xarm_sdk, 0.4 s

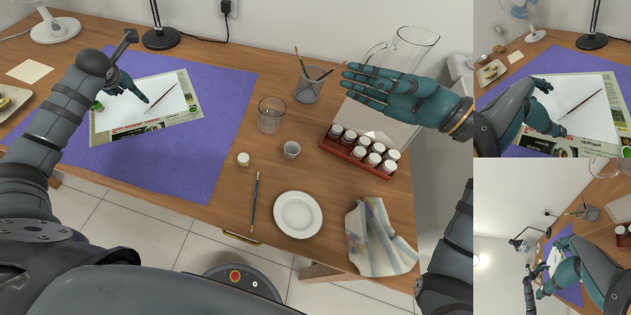R 482 -83 1046, -15 97 17, 88 21 -43, 96, tips 15 -12 123, 21 106 124, 4 106 125, -13 107 122, -28 104 102. L 500 478 839, 31 -13 -94, -38 -92 0, 88, tips 15 5 124, 24 -98 125, 6 -98 125, -10 -40 65, -21 -39 59. Camera 119 24 1282, 50 17 -85, 32 -95 0
right.set_servo_cartesian([482.0, -83.3, 1045.6, -69.0, -62.4, -10.0])
right.set_gripper_position(850)
right.move_thumb(14.9, -12.0, 123.1)
right.move_index(21.1, 105.6, 124.2)
right.move_middle(3.9, 106.3, 125.3)
right.move_ring(-12.6, 106.7, 121.6)
right.move_little(-28.2, 104.3, 102.2)
left.set_servo_cartesian([500.2, 478.1, 839.4, -179.9, -19.9, -22.4])
left.set_gripper_position(781)
left.move_thumb(14.8, 4.9, 124.3)
left.move_index(23.7, -98.3, 125.2)
left.move_middle(6.2, -98.3, 125.5)
left.move_ring(-9.6, -39.7, 65.5)
left.move_little(-21.5, -39.1, 59.4)

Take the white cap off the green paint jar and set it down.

right.set_servo_cartesian([482.0, -83.3, 1045.5, -68.8, -62.4, -10.2])
left.set_servo_cartesian([529.5, 391.1, 831.0, -180.3, -20.1, -32.1])
left.set_gripper_position(797)
left.move_thumb(14.9, 6.0, 124.3)
left.move_index(23.6, -99.1, 125.1)
left.move_middle(6.0, -99.4, 125.4)
left.move_ring(-9.6, -39.7, 65.6)
left.move_little(-21.2, -39.3, 60.0)
